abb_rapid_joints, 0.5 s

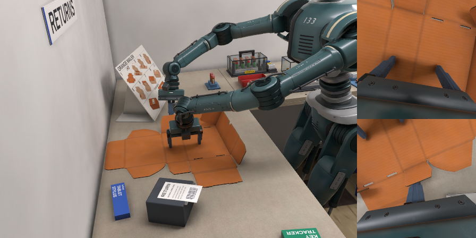R joints 80 27 -103 56 106 -57 -59, 607 -165 52, 11 30 -95, 99 -15 7, 0. L joints 68 11 -88 48 97 -60 -60, 574 19 18, 0 -42 -91, -100 -1 0, 104. Torso joints 448. Base. Camera 676 1202 681, -7 -90 -43, -99 11 -8
T_ROB_R: MoveAbsJ [79.7,26.8,-102.6,56.1,105.9,-56.7,-58.6], vmax, fine, tool0;
T_ROB_R: g_MoveTo 0.0;
T_ROB_L: MoveAbsJ [68.5,11.1,-87.7,48.0,97.3,-60.4,-59.8], vmax, fine, tool0;
T_ROB_L: g_MoveTo 104.4;
Set_torso [447.6];
Set_base [0.0,0.0,0.0];

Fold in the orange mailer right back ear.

T_ROB_R: MoveAbsJ [83.8,14.7,-108.4,55.1,94.6,-59.4,-49.2], vmax, fine, tool0;
T_ROB_R: g_MoveTo 0.3;
T_ROB_L: MoveAbsJ [67.2,10.4,-88.2,47.1,96.7,-59.2,-60.5], vmax, fine, tool0;
T_ROB_L: g_MoveTo 105.0;
Set_torso [446.7];
Set_base [0.0,-0.2,0.0];
